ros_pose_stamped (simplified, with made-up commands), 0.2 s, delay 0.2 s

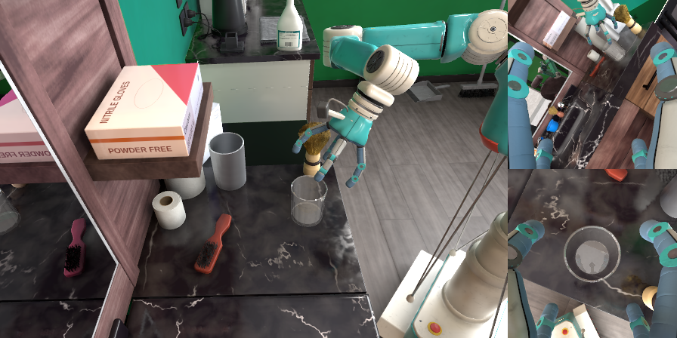R 479 -407 142, 48 -24 -84, -85 -37 -38, 113, tips 0 -63 123, 63 0 123, 0 63 123, -63 0 123. L 382 79 231, 27 -96 -12, -96 -25 -13, 126, tips 0 73 123, 73 0 123, 0 -73 123, -73 0 123. Camera 940 -159 605, -53 -51 -68, -66 75 -5
right_pose: {position: {x: 0.4792, y: -0.4069, z: 0.1425}, orientation: {x: -0.779, y: 0.561, z: -0.276, w: 0.044}}
right_gripper: {position: 0.1128}
right_thumb: {thumb_x: 0.0000, thumb_y: -0.0632, thumb_z: 0.1231}
right_index: {index_x: 0.0629, index_y: 0.0000, index_z: 0.1234}
right_middle: {middle_x: 0.0000, middle_y: 0.0629, middle_z: 0.1234}
right_ring: {ring_x: -0.0629, ring_y: 0.0000, ring_z: 0.1234}
left_pose: {position: {x: 0.3822, y: 0.0788, z: 0.2314}, orientation: {x: 0.566, y: -0.490, z: 0.553, w: 0.365}}
left_gripper: {position: 0.1261}
left_thumb: {thumb_x: 0.0000, thumb_y: 0.0727, thumb_z: 0.1231}
left_index: {index_x: 0.0728, index_y: 0.0000, index_z: 0.1231}
left_middle: {middle_x: 0.0000, middle_y: -0.0728, middle_z: 0.1231}
left_ring: {ring_x: -0.0728, ring_y: 0.0000, ring_z: 0.1231}

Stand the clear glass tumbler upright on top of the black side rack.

right_pose: {position: {x: 0.5009, y: -0.4175, z: 0.1012}, orientation: {x: -0.780, y: 0.561, z: -0.275, w: 0.044}}
right_gripper: {position: 0.1121}
right_thumb: {thumb_x: 0.0000, thumb_y: -0.0629, thumb_z: 0.1231}
right_index: {index_x: 0.0625, index_y: 0.0000, index_z: 0.1234}
right_middle: {middle_x: 0.0000, middle_y: 0.0625, middle_z: 0.1234}
right_ring: {ring_x: -0.0625, ring_y: 0.0000, ring_z: 0.1234}
left_pose: {position: {x: 0.3824, y: 0.0787, z: 0.2313}, orientation: {x: 0.566, y: -0.490, z: 0.553, w: 0.365}}
